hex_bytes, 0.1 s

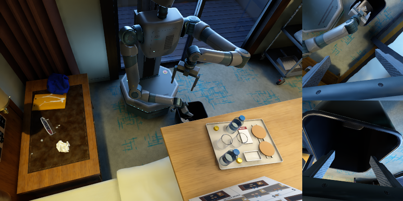R 477 1484 908, 61 77 20, -32 0 95, 100. L 295 994 800, -4 100 -8, 92 0 -39, 128. Base. Camera 1769, 7 83 55, 100 -9 0

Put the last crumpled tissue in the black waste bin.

800800800800800800377800800800800800800000800800800
